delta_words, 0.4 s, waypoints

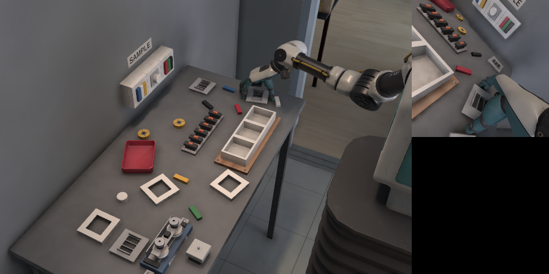R 190 1028 1321, 0 100 0, -98 0 21, 94, tips 15 -7 124, 24 101 125, 6 102 125, -10 40 66, -21 39 60. Base. Camera 1042, 0 68 73, 100 0 0

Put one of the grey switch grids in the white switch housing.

R up 3 tipaway 0 close 1t500500500i500499500m500500500r500500500l500500500 B500500500
